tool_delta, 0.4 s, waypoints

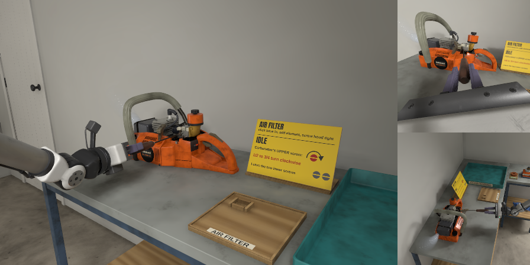R -193 230 762, 48 5 88, 84 -32 -44, 24. Base. Camera 364, -1 24 97, 100 4 0

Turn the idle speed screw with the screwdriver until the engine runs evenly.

R500490503495500500487 B501500500
